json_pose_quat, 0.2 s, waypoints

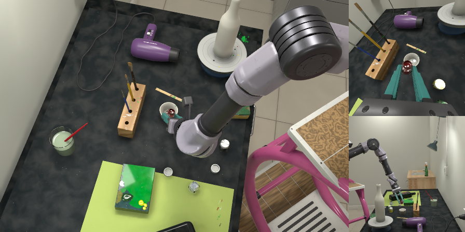R 593 397 98, 68 -14 -72, -46 -85 -26, 27. Camera 136 761 1190, 37 -30 -88, -55 -83 6
{"arm": {"position": [0.593, 0.397, 0.098], "rotation": [0.032, -0.887, 0.271, -0.372], "gripper": 0.027}}

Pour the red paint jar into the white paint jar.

{"arm": {"position": [0.639, 0.397, 0.088], "rotation": [0.015, -0.841, 0.432, -0.325], "gripper": 0.000}}
